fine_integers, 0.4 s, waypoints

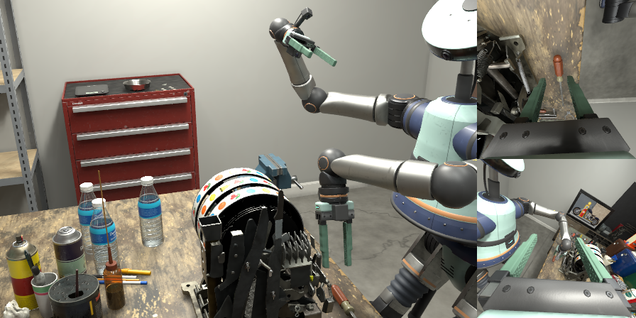R 358 -189 1321, -15 96 -25, 91 23 35, 80. L 466 164 914, 8 35 -93, -100 6 -6, 44. Camera 941 1044 1540, -25 -90 -35, -96 28 -2
35835,-18874,132082,-10080,-17446,-12129,8000,46613,16443,91381,-19455,20382,2913,4378

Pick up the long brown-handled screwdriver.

35826,-18846,132109,-10075,-17452,-12128,8000,46231,18165,84087,-19593,20252,2981,4000
